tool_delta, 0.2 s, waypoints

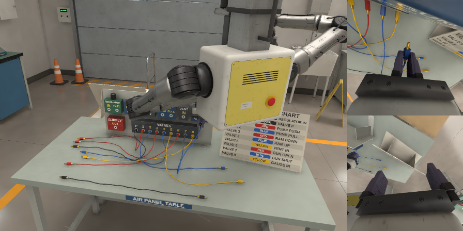R 500 302 1433, 0 100 0, 91 0 42, 94. L 157 630 1241, 0 99 10, 100 1 -7, 13. Base. Camera 828, 1 43 90, 100 -3 0

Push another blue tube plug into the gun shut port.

R500500500500500500500 L521518503498500508487 B500500500
